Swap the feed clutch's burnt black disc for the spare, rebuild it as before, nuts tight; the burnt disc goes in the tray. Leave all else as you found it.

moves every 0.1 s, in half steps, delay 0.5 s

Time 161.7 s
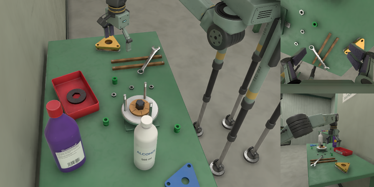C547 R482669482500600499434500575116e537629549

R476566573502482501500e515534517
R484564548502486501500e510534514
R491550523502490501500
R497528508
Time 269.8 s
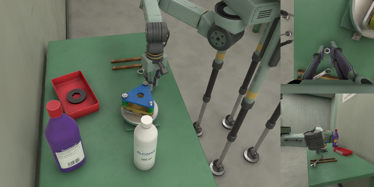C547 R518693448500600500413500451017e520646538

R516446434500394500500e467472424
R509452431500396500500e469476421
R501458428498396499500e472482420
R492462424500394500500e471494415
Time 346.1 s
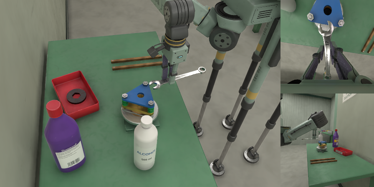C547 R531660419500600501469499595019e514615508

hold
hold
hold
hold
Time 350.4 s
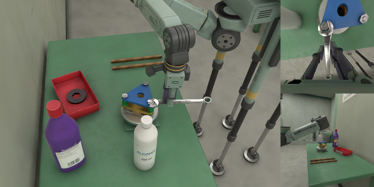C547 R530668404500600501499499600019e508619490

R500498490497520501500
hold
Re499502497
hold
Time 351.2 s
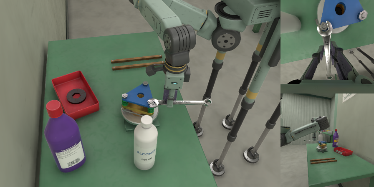C547 R530668403500600501507499600020e508620489

R501498506498492499500
R507500507500494500500
R513500506
R511500505
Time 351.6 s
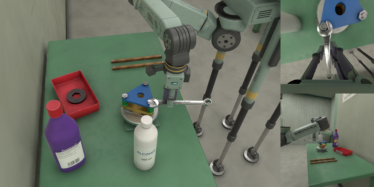C547 R530668403500600501506499600020e507621488

R505500503500500500500
hold
hold
R508498503
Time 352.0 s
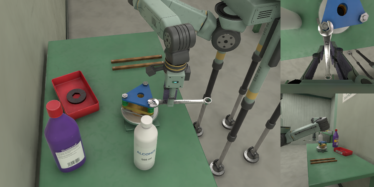C547 R530668404500600500500500600019e507622490

R515496506
R514486505
R504474508500502500500
R496466527501512498500
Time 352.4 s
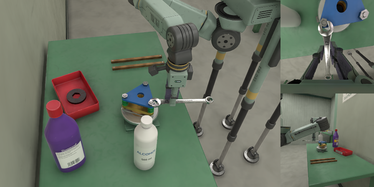C547 R531668404500600500499500600019e507622490

R492464555501526498500
R488472581498542499500e522492588
R484486598500556500500
R483500602501560498500
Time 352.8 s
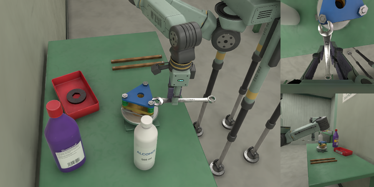C547 R534667405499600500500500600019e508620490

R485506604503560499500
R484512605503562499500e556510613
R485514604501562498500
R484518605500562500500
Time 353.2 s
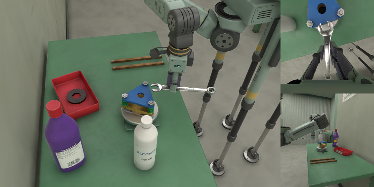C547 R532661415500600500517500598019e511618502

R484522605500562500500
R485526604503562499500e586522593
R484526601503560499500e587526582
R484530601503562499500e592528575
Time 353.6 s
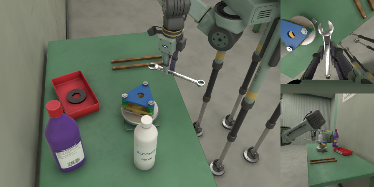C547 R529662437500600500558500582019e521618526

R484534601500562500500e613508565
R485540596500560500500e620492551
R487544593502560501500e609498539
R487554590502562501500
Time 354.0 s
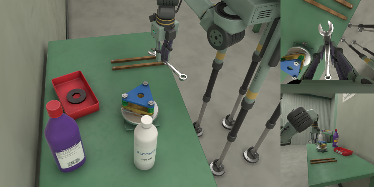C547 R525666459500600499588500548019e538622547

R486560580500558500500
R491570562500550500500
R494570540502536501500
R496556519502518501500
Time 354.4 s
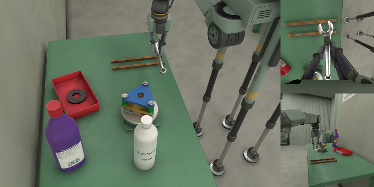C547 R522673480500600499600500506019e561625561

R498534506
R500516500500500500500
R499510497
hold
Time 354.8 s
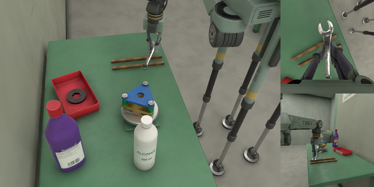C547 R520686497500600499593499464019e577629566

R500502500
hold
hold
R500502500500500500531
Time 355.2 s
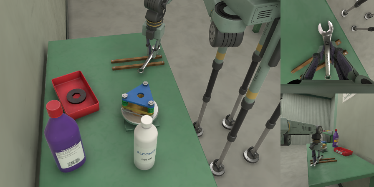C547 R519695499500600500590500457019e579631567

R500500500
hold
R500496500
R500486500
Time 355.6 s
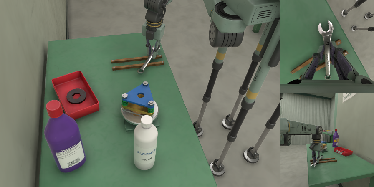C547 R519695499500600500590500457019e578631567

R500472500
R500450500500496500500e504488498
R500426500500494500500e505480493
R500408500500490500500e504472491
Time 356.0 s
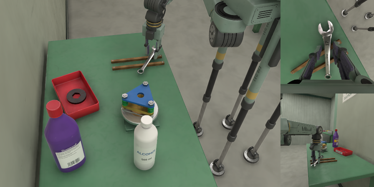C547 R519695499500600500590500457039e578631567

R500400500500488500500e502468489
R500400500500486500500e498470489
R500410500500488500500
R498428499499490497500
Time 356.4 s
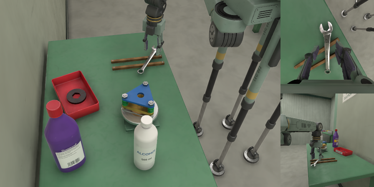C547 R519687499500600500591500458050e579629567

R498448499499492497500
R500474500500494500500
hold
R500500500
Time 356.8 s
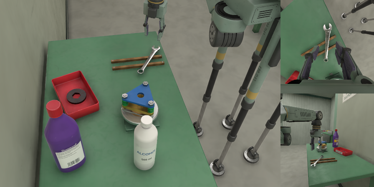C547 R519667499499600500594501466050e580623565

hold
hold
hold
hold
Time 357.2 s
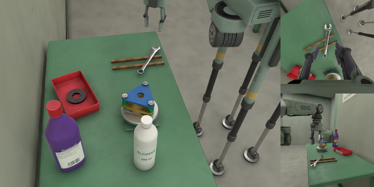C547 R519658499500600500596500471050e579619563

hold
hold
hold
hold
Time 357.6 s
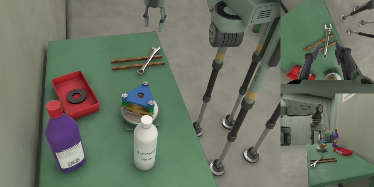C547 R519658499500600500596500471050e579619563

hold
hold
hold
hold
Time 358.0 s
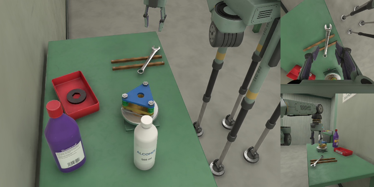C547 R519658499500600500596500471050e579619563

done
